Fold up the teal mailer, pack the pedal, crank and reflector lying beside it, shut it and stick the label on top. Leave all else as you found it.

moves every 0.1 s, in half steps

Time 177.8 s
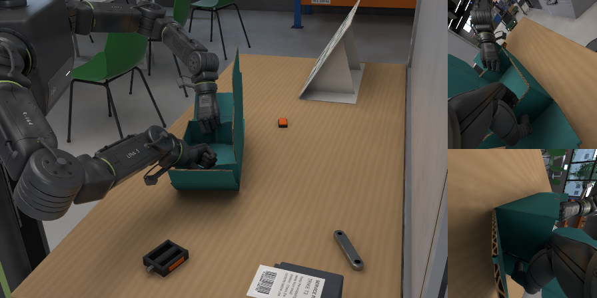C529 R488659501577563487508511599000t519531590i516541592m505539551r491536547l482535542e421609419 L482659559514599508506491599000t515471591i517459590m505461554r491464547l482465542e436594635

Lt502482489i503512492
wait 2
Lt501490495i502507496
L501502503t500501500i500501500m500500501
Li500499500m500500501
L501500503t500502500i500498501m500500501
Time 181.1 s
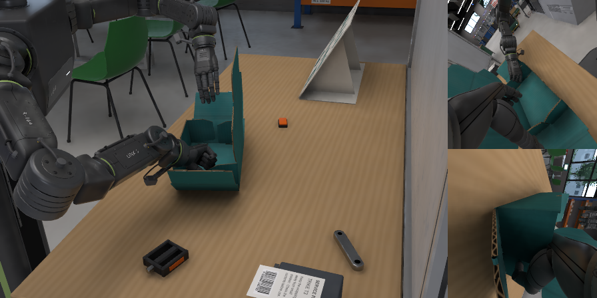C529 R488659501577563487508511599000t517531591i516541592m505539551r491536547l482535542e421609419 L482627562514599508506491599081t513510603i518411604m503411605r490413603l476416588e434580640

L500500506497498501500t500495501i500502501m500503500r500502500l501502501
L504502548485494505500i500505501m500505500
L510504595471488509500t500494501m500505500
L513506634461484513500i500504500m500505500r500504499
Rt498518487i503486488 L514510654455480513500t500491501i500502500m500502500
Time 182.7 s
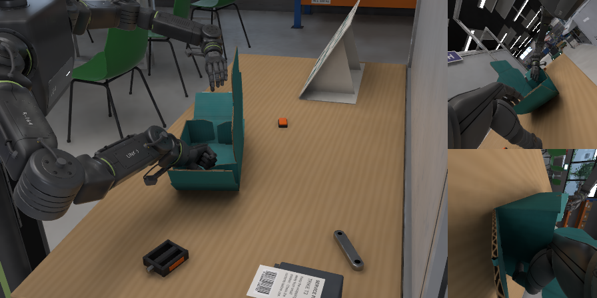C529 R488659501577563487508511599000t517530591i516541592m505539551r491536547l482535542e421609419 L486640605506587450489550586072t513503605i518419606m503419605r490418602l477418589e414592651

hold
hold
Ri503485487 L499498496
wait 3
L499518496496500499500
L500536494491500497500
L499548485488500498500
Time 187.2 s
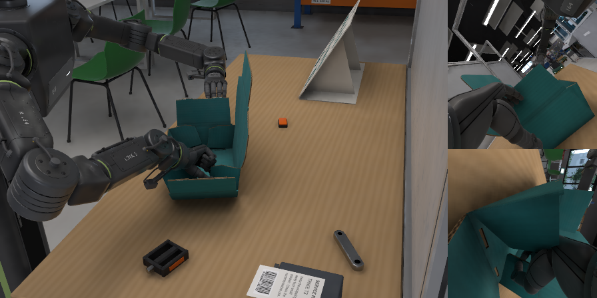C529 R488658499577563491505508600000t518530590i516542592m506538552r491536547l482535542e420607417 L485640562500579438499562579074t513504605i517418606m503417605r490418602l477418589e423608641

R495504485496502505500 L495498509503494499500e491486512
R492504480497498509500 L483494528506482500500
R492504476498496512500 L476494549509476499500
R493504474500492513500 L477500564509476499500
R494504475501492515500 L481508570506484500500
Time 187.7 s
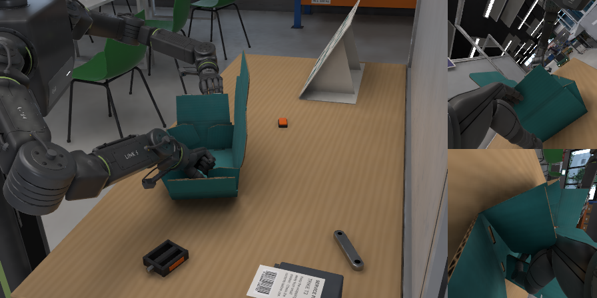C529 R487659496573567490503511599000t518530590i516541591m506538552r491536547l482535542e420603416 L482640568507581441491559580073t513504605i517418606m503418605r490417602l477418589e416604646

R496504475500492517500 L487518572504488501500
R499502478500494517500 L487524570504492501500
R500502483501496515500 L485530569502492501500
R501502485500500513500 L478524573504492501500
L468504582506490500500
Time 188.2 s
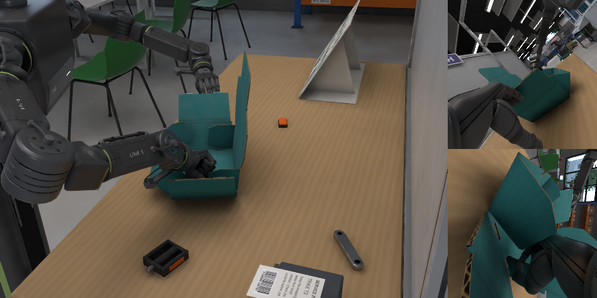C529 R486659492566575494498510599000t517530591i516542591m506538551r491536547l482535542e421596414 L479645583511582444484557581073t513504605i517418606m503418605r490417602l477418589e408601651

L462474580512492502500
L464440564522494504500
L473414533530498507500
L485400495538502507500
L492406457542506507500
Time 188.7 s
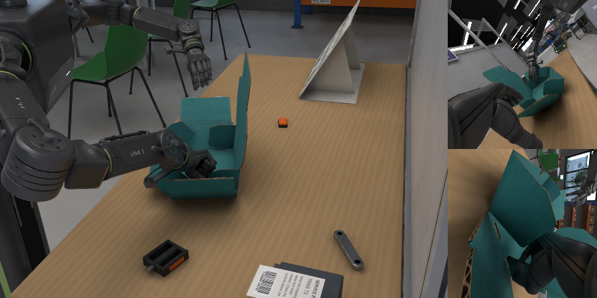C529 R486659492565575493498511599000t517530591i516542591m506538551r491536547l482535542e421596414 L474632592509591459481542589073t513504605i517418606m503418605r490417602l477418589e400590657

L491428426544510501500
L486456405543512494500e555498484
L478480392543512488500
Rt502518488i503486489 L472498383542512484500
L470506378541514481500
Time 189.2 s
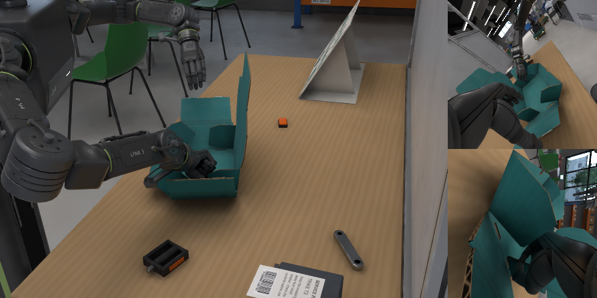C529 R486659492565575493498511599000t517530591i516542591m506538551r491536547l482535542e421596414 L471626577510598484488517598073t513504605i517418606m503418605r490417602l477418589e410589654

L470510378539514480500
L468510378540514478500
L473508394535512481500
L481504429
L490500464511504493500
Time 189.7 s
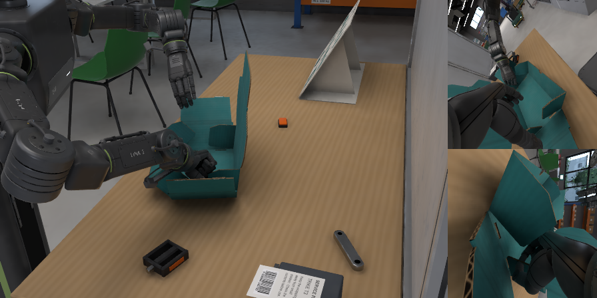C529 R486659492565575493498510599000t517530591i516542591m506538551r491536547l482535542e421596414 L466628555522597508498492600073t513504605i517418606m503418605r490417602l477418589e429593642

hold
hold
Rt503519487
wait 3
L499500502
hold
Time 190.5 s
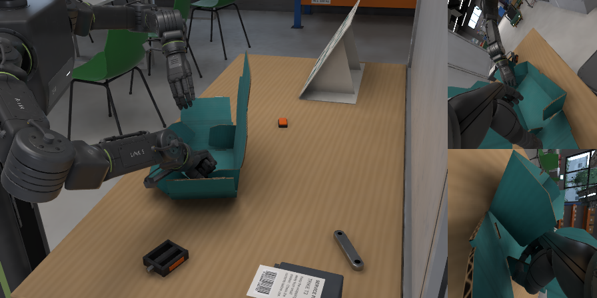C529 R486659492565575493498511599000t517531591i516542591m506538551r491536547l482535542e421596414 L466628554522597509498491600073t513504605i517418606m503418605r490417602l477418589e430594641

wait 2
L498500499
Li500499500m500504499r500501500
Lt500502500i498497500m500520495r500514499l500504502
Lt500505499i497495499m501538479r501537487l502525502
Lt500506499i496495499m502537465r502545466l505547487
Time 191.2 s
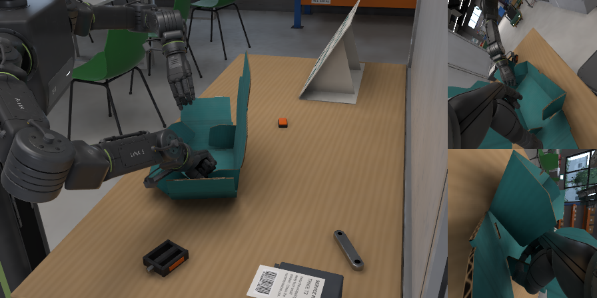C529 R486659492565575493498511599000t517531591i516542591m506538551r491536547l482535542e421596414 L466628555522597509498491600069t513505605i516415605m503432602r490427602l477421590e430594641

Lm502523465r501530459l505543464
Lm501508479r501510470l500521462
Lr501502486l502502476
Li500499500m500501497r501501495l502499493
Lr500500497l501500497
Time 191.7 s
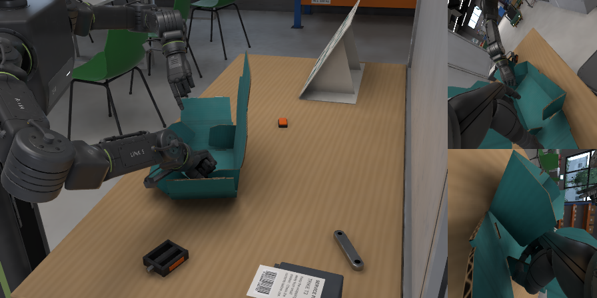C529 R486659492565575493498511599000t517531591i516542591m506538551r491536547l482535542e421596414 L466628555522597509498491600060t513510603i513411604m505464563r492466557l482468552e430594641

Rt503519486i503486490 Lm500500499
Lt500494501i500502501r500500499
L498506499t500491499i500508502
L496512499t500488494i500511496
L495516496t500487488i500512493
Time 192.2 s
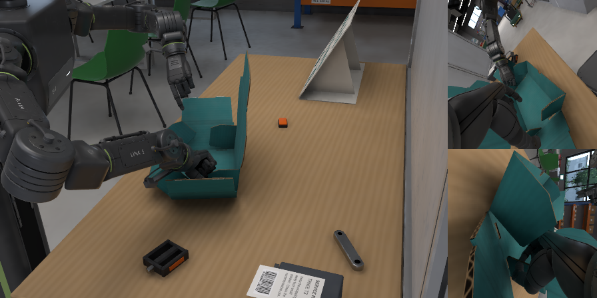C529 R486659492565575493498511599000t517531590i516542591m506538551r491536547l482535542e421596414 L466629555522597509498491600043t513498601i513422603m505464562r492466555l482468550e430594641

L495518496t500489488i500511486
L495520496501502498500t500489492i500510490
L495522496t501490496i501510494
L495520496t501491499i501510499
L495520496t501492500i501508500
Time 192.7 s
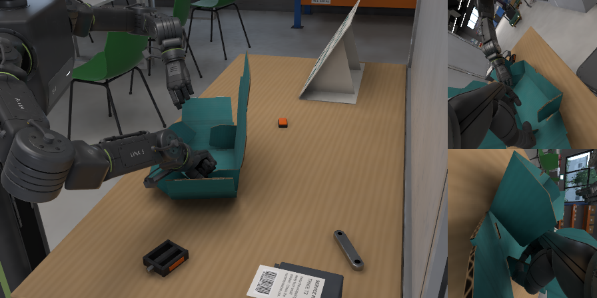C529 R486659492565575493498511599000t517531590i516542591m506538551r491536547l482535542e421596414 L465633554523597509499491600020t514483590i514437591m505464562r492466555l482468550e429596641

Rt504519486i503487491 L497520497t500498499i500503499l500499499
L496520494t499505500i500501500l500499500
L496520494t500501500i500503500
L496520494t500498500
L495520496501502498500
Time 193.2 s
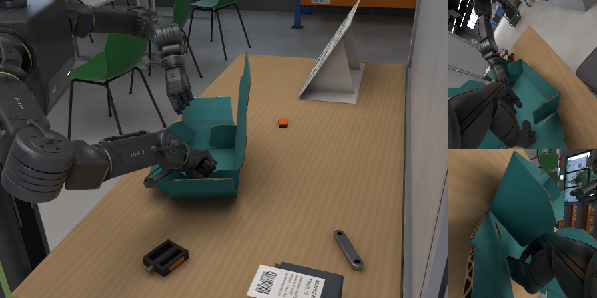C529 R486659492565575493498511599000t518531590i516542591m506538551r491536547l482535542e421596414 L465638553523597509499491600014t514480590i514443591m505464562r492466555l482467550e429598640

L495520496t500497500
L495520496t501494498i501507497m500500499r500500499l500500499
L495520496t501500500i500501500m500500501r499500500l500501500
L497514497t500498499i500502499m500499500r499500500
Lt500501501i499497502m500500501r500500501
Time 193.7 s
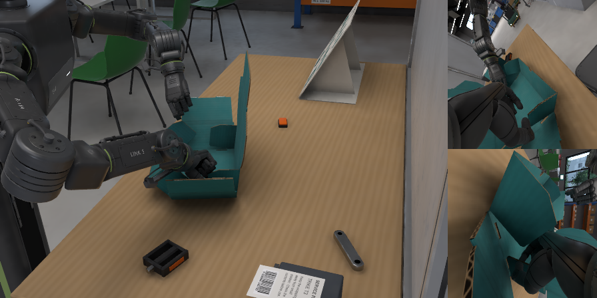C529 R486659492565575493498511599000t518531590i516542591m506538551r491536547l482535542e421596414 L464641552524597509500491600009t514477590i515446590m505463562r491466555l482467550e429600640

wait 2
Li500499500
hold
L498502499
L501514498
L501528498
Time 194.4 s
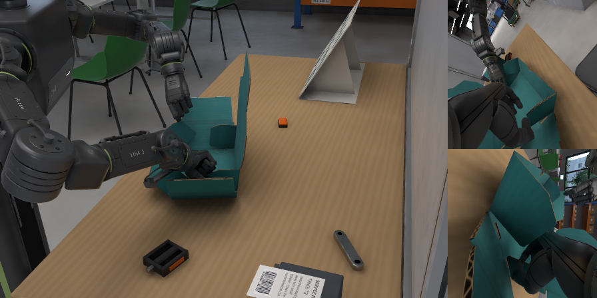C529 R486659492565575493498511599000t518531590i516542591m506538551r491536547l482535542e421596414 L464642552524597509500491600011t514477590i514444592m505464563r492466556l482468550e429600640

L501540496500502500500e499510497
L503544497
L502540494
L501536492
L498524493
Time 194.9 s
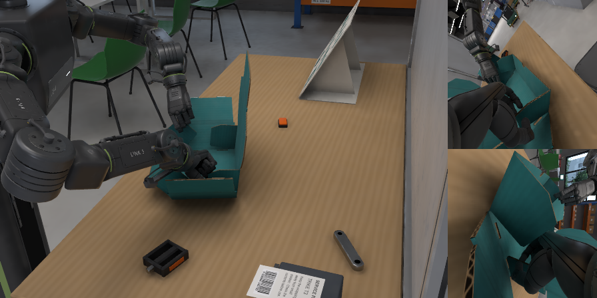C529 R486659492565575493498511599000t518531590i516542591m506538551r491536547l482535542e421596414 L465650551524597509501491600011t514477590i514444592m505464563r492466556l482468550e429603639

L498514495
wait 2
Ri503488492
hold
Lt500498500i500502500
Lt500495500i500505500
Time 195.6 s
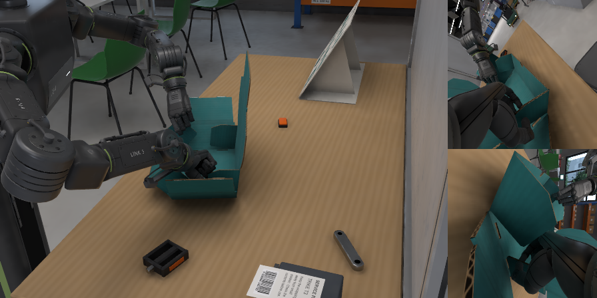C529 R486659492565575493498511599000t518531590i516542591m506538551r491536547l482535542e421596414 L465652551524597509501491600009t514476590i514445592m505464563r492466556l482468550e429604638

hold
Li501505500
Li501505500
Lt500499500i501505500
Lt500501500i500505500
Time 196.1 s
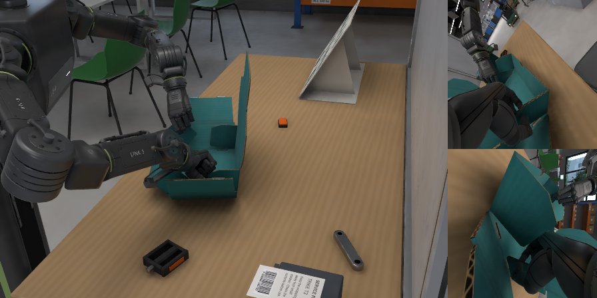C529 R486659492565575493498511599000t518531590i516542591m506538551r491536547l482535542e421596414 L465652551524597509501491600002t514472590i516452592m505464563r492466556l482468550e429604638

Lt500503500i500505500
Lt500498499i500502499
Lt501492497i501506496m500500498r500500498l500499499
Lt502486493i503510492m500500497l501500498
Lt500499500i500501500m500499500r500499500l501500500
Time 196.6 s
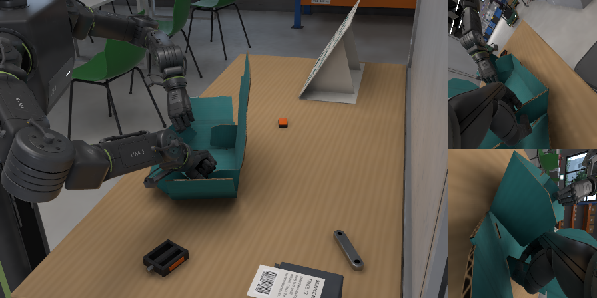C529 R486659492565575493498511599000t518531590i516542591m506538551r491536547l482535542e421596414 L465652551524597509501491600000t515470589i516458590m505463561r492466554l482467549e429604638

Lt501494498i501505498m500500499r500500499l500500499
Lt501488494i502510494m500500497r500500498l500500498
Lt502485491i503513491m500500497
Li503513490m500500497r500500498l501500498
Lt502483491i503514490m500500497r500500498l501499498
Lr500500498
Lm500500497r500500498l500500498
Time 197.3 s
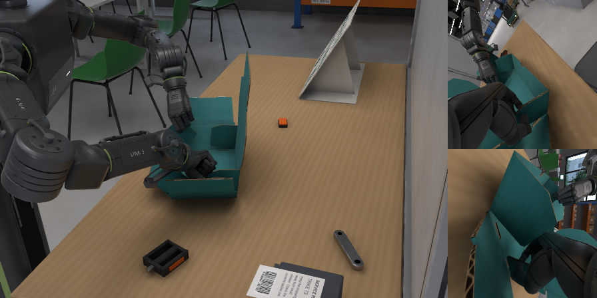C529 R486659492565575493498511599000t518531590i516542592m506538551r491536547l482535542e421596414 L465652551524597509501491600000t515470590i516458591m505462557r492466551l483466546e429604638

hold
Lt502483490i503514489r500500498l500500498
hold
L498502499m500500498r500499498l500499499
L500508500
L515512499499500502500
L532518499500500506500
L549524499500498511500
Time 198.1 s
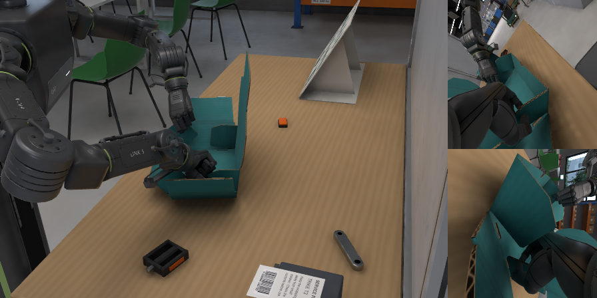C529 R486659492565575493498511599000t518531590i516542592m506538551r491536547l482535542e421596414 L466652551524597509501491600000t515470590i516459590m505461555r492466548l482466543e429604638

L555532501500498513500m500501498r499499499l500499499
L553540500500498513500
L549544501500498513500
L534536500t502482489i503512491r500499500
hold
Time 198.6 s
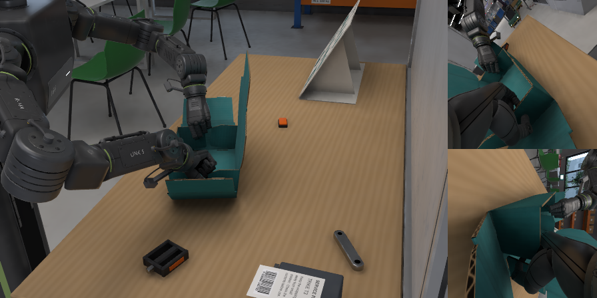C529 R486659492565575493498511599000t518531590i516542592m506538551r491536547l482535542e421596414 L475657551515598509501491600000t515471591i517460589m505461553r491465547l482465542e434606632

L508514503500500500500
Li502511493
hold
hold
L503510503
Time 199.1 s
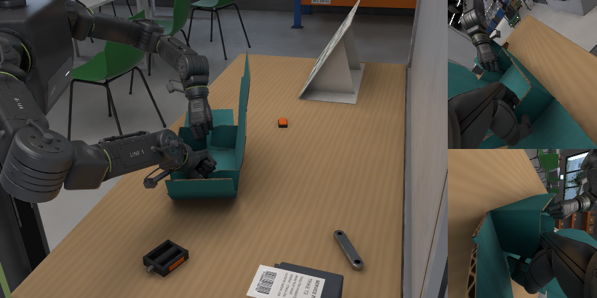C529 R486659492565575493498511599000t518531590i516542592m506538551r491536547l482535542e421596414 L476658550514599509501491600000t516471590i517460589m505461553r491464547l482465542e434606632

hold
R500506500500500500500
R498508499500500494500
R496512501500502489500
R494512498500502487500
R494512498500502487500
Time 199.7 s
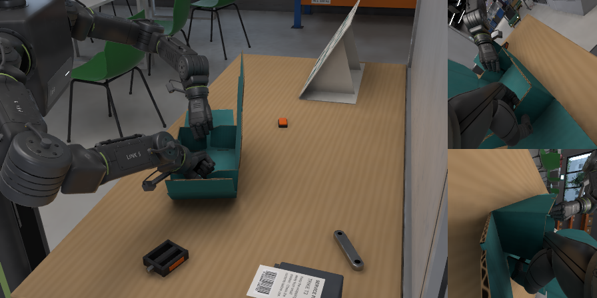C529 R485659492569572493498511599000t518531590i516542592m506538551r491536547l482535542e420598414 L477658550514599509501491600000t516471590i517460589m505461553r491464547l482465542e434606632

R496510499
R496510499500500494500
hold
hold
hold
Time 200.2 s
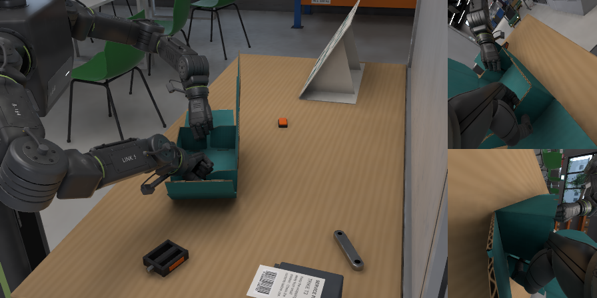C529 R485660492572569494499511599000t518531590i516542592m505538552r491536547l482535542e418600414 L477658550514599509501491600000t516471590i517460589m505461553r491464547l482465542e434606632

Lt500481488i502511494
hold
R499508497
hold
hold
R499510497499502497500 L503508503t500489494i501506497m500501500
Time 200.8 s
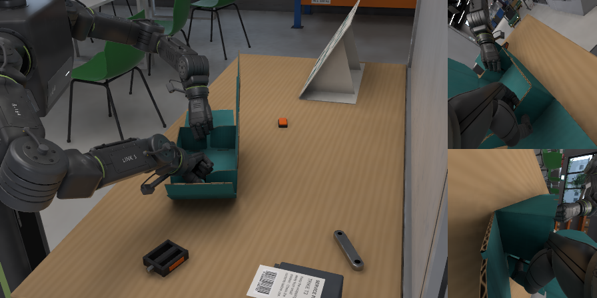C529 R485660492572569494499511599000t518531590i516542592m505538552r491536547l482535542e418600414 L477658550514599509501491600000t516471590i517460589m505461553r491464547l482465542e434606632

R497510497499502496500 L503506503t500499500i500501500m500500501
Lt500501500i500499500
L503502503t500502500
L501494504t500502500i500498501
R499508496 L499482504t500503500i500497501
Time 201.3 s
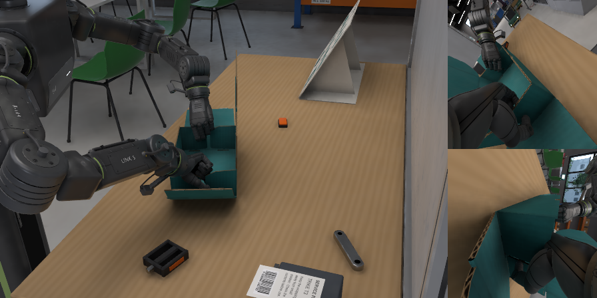C529 R485660492573568493499511599000t518531590i516542592m506538552r491536547l482535542e417601413 L477659551514599509501491600002t516474590i517458590m505460554r491464547l482465542e434606632

L498464506t499506500i498488501m500501502r500500501l500501503
L498448506t499504500i498489501m500502504r500502505
L499426504t499500500m500503507r500501504l500502505
L500408500t499497500l500501502
L500392500r500500502l500500501
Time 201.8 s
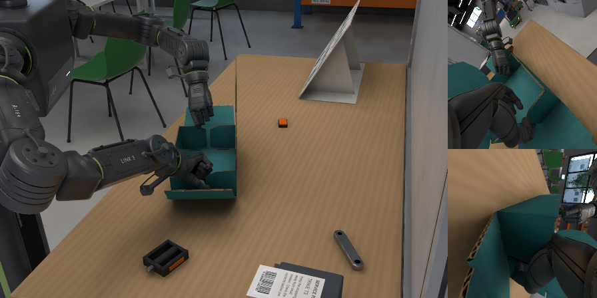C529 R485660492573568493499511599000t518531590i516542592m506538552r491536547l482535542e417601413 L477646552514599509501491600008t515476591i515447591m505464561r492465551l481467547e435602634

L499386502l501500501
L497392508m500500501r500500502e513448505
L498408510r500500502l500500501
L498438510l500500501
Ll500500501
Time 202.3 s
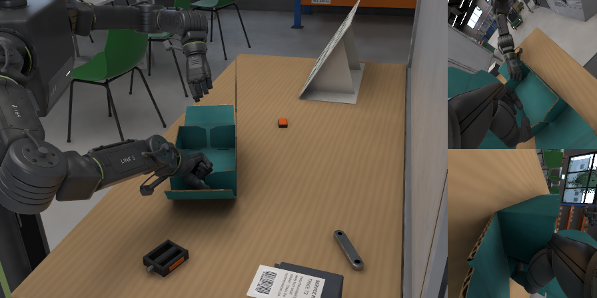C529 R485660492573568493499511599000t518531590i516542592m506538552r491536547l482535542e417601413 L477628553514599509501491600007t514475590i515446591m505464562r492466554l482467548e436593635

Lr500500501l500500501
L498496499l500500501
hold
Lr500501501
Ll501500501
Lt500502503i499496505m500500504
Lt500512511i499486512m499496518r500502510l501502505
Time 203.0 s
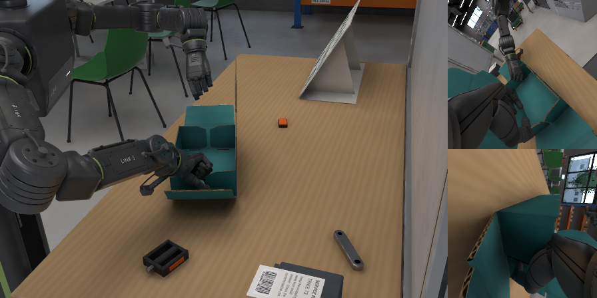C529 R485660492573568493499511599000t518531590i516542592m506538552r491536547l482535542e417601413 L477627553514599509501491600010t514477592i514444595m505464565r492467556l482467550e436592635

Lt499525514i501473513m498477536r499493531l500500521
Lt501528510i503472507m498456537r496463545l497480538
Lt499522502i503483501m499456523r498443533l493450532
Lt499512498i503492498m500471507r499459515l492447513
Lm500485500r501480500l497466496
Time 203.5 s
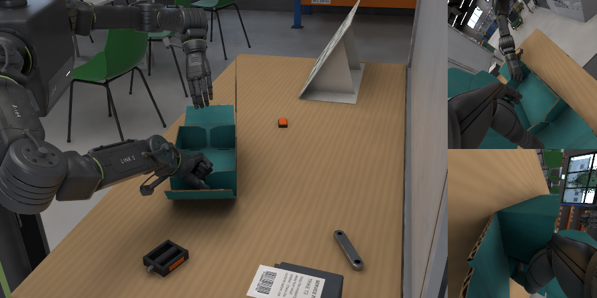C529 R485660492573568493499511599000t518531590i516542592m506538552r491536547l482535542e417601413 L477627553514599509501491600080t514508604i517413605m503418606r489419604l476425592e436592635

Lt499503499r500491498l501489495
Li500499500l501496497
hold
Ll500498499
Ll500500501
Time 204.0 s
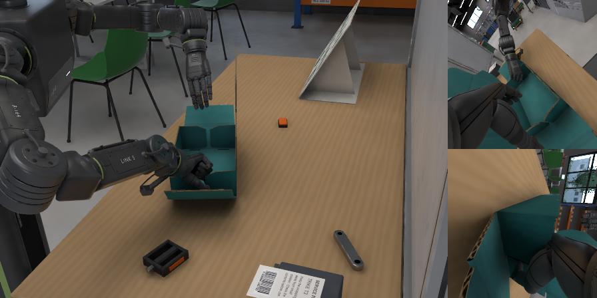C529 R485660492573568493499511599000t518531590i516542592m506538552r491536547l482535542e417601413 L477627553514599509501491600081t513511603i518411604m503411605r489410602l476412585e436592635

hold
Ll500501500
Ll500499499
L500502506498500499500t500492502i500506501m500502500r500503500l500502501
R499508497 L501512545489496502500i500508501m500505500r500506500l500503502
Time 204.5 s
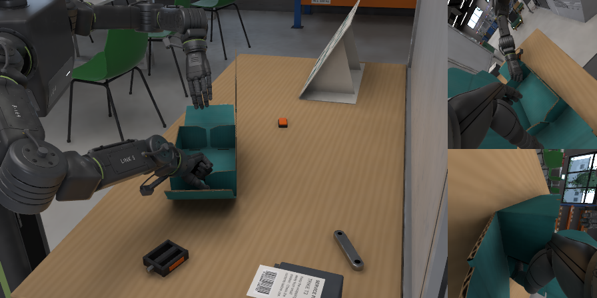C529 R485660492573568493499511599000t518531590i516542592m506538552r491536547l482535542e417601413 L477627554514599508501492600081t513507604i518415605m503412605r489412602l477417588e436592636

R499508497499500496500 L503526591477492504500t500494501
L502536628469488508500i500502500m500505500r500504500
L503542648465486508500t500497501i500502501m500501500
L502544652462484510500t499500500i500499500m500502500
L504544653463484508500
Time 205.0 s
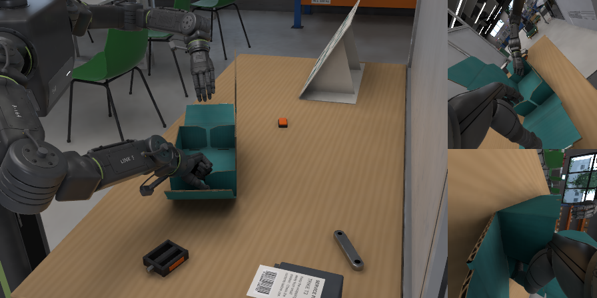C529 R485660492574567493499511599000t518531590i516542592m506538552r491536547l482535542e417601413 L477635578509599487493513599072t512502605i518419606m503417605r489417602l477418589e417594649

R499508496 L505546651463484508500i500499500
L504550646463486508500
L504570618462488505500t501500500
L501588584461492501500e484530498
L501600545465496498500
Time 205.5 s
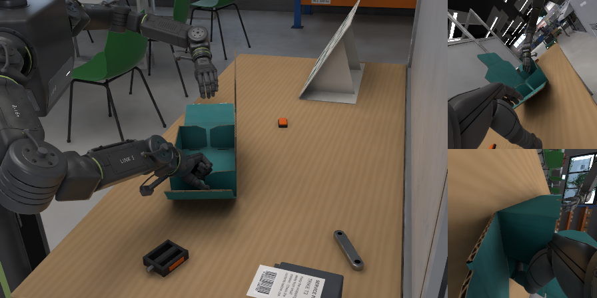C529 R485660492574567493499511599000t518531590i516542592m506538552r491536547l482535542e417601413 L478647601507592462484538591073t513503605i518418606m503418605r489417602l477418589e405595654

L500594517472498496500
L499568504482498498500
hold
L499514497
hold
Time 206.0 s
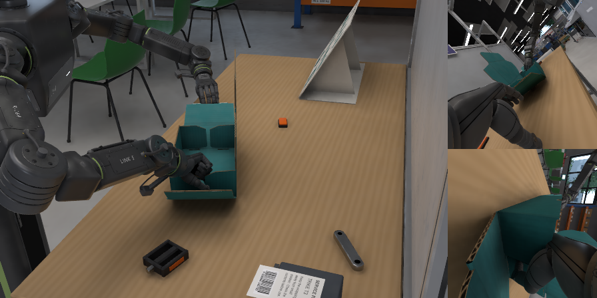C529 R485660492574567493499511599000t518531590i516542592m506538552r491536547l482535542e417601413 L478658602509588453484548586072t513503605i518418606m503418605r489417602l477418589e406602652

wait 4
L499498497
hold
hold
L499496485498500499500
L500494472
L499492461
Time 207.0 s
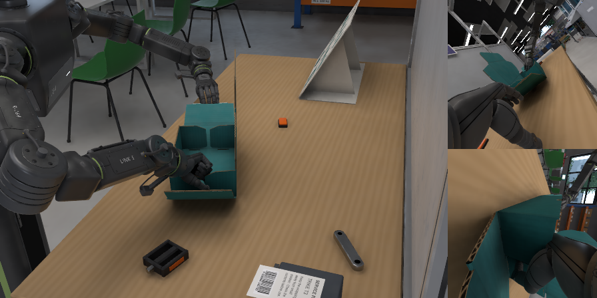C529 R485660492574567493499511599000t518531590i516542592m506538552r491536547l482535542e417601413 L478658601509587452484548586072t513503605i518418606m503418605r489417602l477418589e406602651

L499488457498502499500
L499476457494500498500
L498464454489500496500
L496454452484500496500
L498452448484500496500
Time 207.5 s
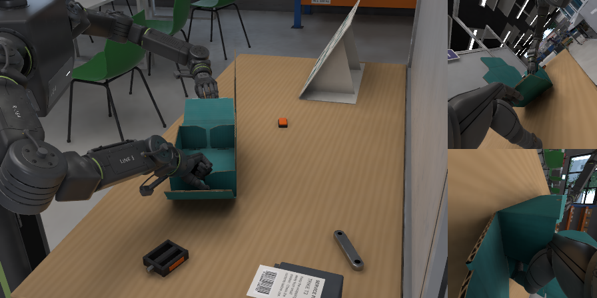C529 R485660492574567493499511599000t518531590i516542592m506538552r491536547l482535542e417601413 L478653592510585448485553584072t513503605i518418606m503418605r489417602l477418589e406602651

L497452444488500498500
L498454442492500499500e509494499
L497456439e511490500
L495458437496502499500
L496460435498504499500
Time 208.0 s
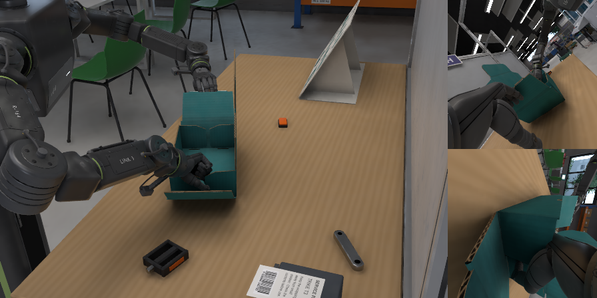C529 R485660492574567493499511599000t518531590i516542592m506538552r491536547l482535542e417601413 L478644581511582444485557581072t513503605i518418606m503418605r489417602l477418589e407601651

L496464435
L497470433500506500500
L498476431500506500500
L497480427500506500500
L499484427500506500500
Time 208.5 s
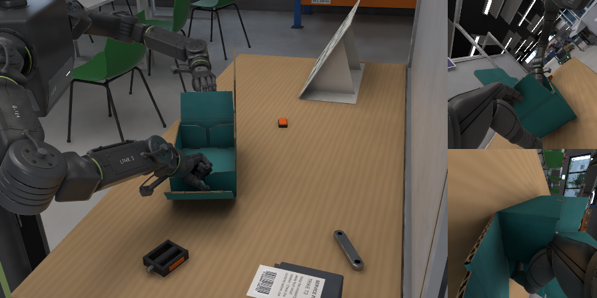C529 R485660492574567493499511599000t518531590i516542592m506538552r491536547l482535542e417601413 L478638567508582443489557581072t513503605i518418606m503418605r489417602l477418589e412603649

L500490425500508500500
L501500428500510500500e543516471
L501514428500512500500e545520465
L501524432498512499500i500499499
L499536438500510500500
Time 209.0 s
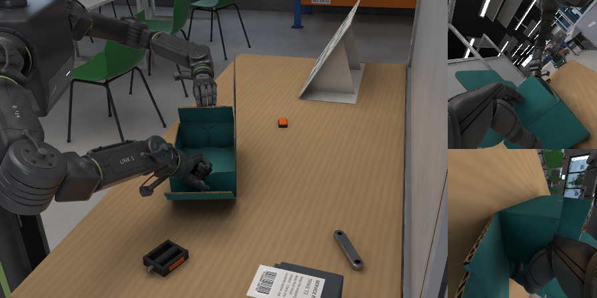C529 R485660492574567493499511599000t518531590i516542592m506538552r491536547l482535542e417601413 L478640553504582442494558581071t513503605i517420606m503418605r489417602l477418589e420606643

L499544444500508500500
L498554452i501498499
L499556461i501500500
L499544474
L497526484501500498500i500500501
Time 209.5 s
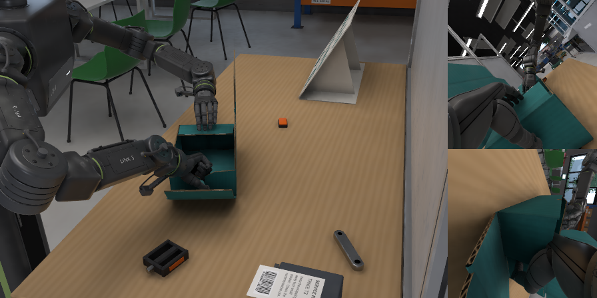C529 R485660492574567492500512599000t518531590i516542592m506538552r491536547l482535542e417601413 L478649546502581442496558581072t513503605i518418605m503418605r489417602l477418589e424613637

L498512493
hold
Li499501500m501500500
hold
Lt500498500i499500500r500503500l500501500
L502502494502502501500t500496500i500499500r500505500l500503501
L505506491502504501500r500505500l500501501
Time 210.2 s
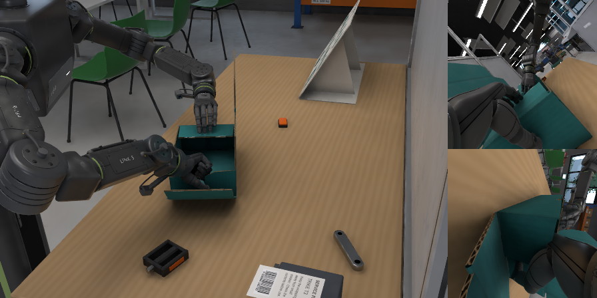C529 R485660492574567492500512599000t518531590i516542592m506538552r491536547l482535542e417601413 L478650545503581442497558581072t513502605i517417605m504417605r489419602l477419589e424614636

L506510489511504500500t500494501i500505501m500503500l500502501
L504512489519502501500t500493501i500506501
L502514490530500500500t499492501r500502500l500502501e530464498
L500516489536500500500
L501516492536500500500
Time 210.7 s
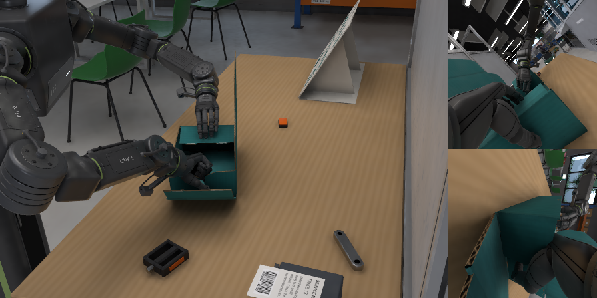C529 R485660492574567492500512599000t518531590i516542592m506539552r491536547l482535542e417601413 L479652544501588453498547588066t513499605i518421606m504420605r489424602l477422590e428610635

L500516494534500500500t500494500
L499514496532500499500i500502500m499501500l500501500
L499514497532500501500t501495500m499502500r500501500
L499512497532500501500t501495500i500503500m500503500r500502500l500502501
L500512500532500501500t501495500i500504500m500503500r500503500l500502501
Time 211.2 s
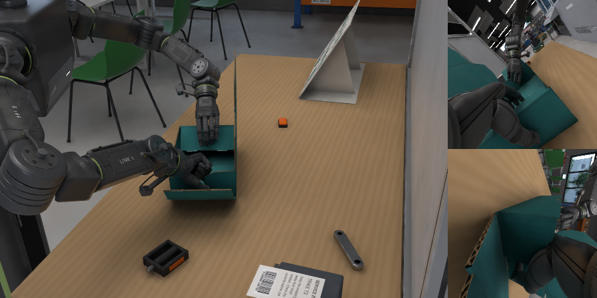C529 R485660492574567492500512599000t518531590i516542592m506539552r491536547l482535542e417601413 L479655544501596473498527596060t513495605i518423606m503422605r489425602l477423591e434603633

L500512500530500500500t500495500i500504500m500503500l500503501
L499512502530500500500t500495500i500504500m500503500r500503500l500503500
L499512502530498500500t500495500i500505500m500503500r500504500l500503500
L499512502528500500500t500495500i500505500m500503500r500504500l500503500e526472482
L499512502528500500500t500496500i500505500m500504500r500502500l500503500
